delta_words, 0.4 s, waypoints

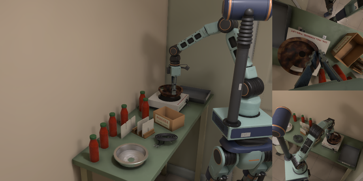R 247 704 1672, 0 100 -1, 8 -1 -100, 10. Base. Camera 851, 0 39 92, 100 0 0

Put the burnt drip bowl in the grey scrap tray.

R right 117 up 12 away 110 tipaway 0 close 10 B500500500
